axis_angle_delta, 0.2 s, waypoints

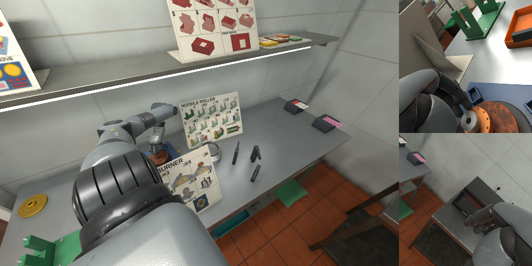R 510 -330 586, 0 0 -100, 100 0 0, 96, tips 17 -13 122, 29 106 123, 6 107 125, -18 107 121. L 232 666 121, 0 0 -100, 67 74 0, 34, tips 16 -22 123, 26 -72 124, 6 -71 124, -13 -40 66. Base. Head 54 43. Camera 98 68 769, 43 60 -68, 81 -58 0

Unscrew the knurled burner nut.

right position: 0.0 0.0 0.0; thumb: 0.0 0.0 0.0
left position: 0.0 0.0 0.0; rotation: -0.25 0.96 -0.12 0.5; thumb: 0.0 0.0 0.0; index: 0.0 0.0 0.0; middle: 0.0 -0.1 0.0; ring: 0.0 0.0 0.0
base: 0.0 0.0 0.0
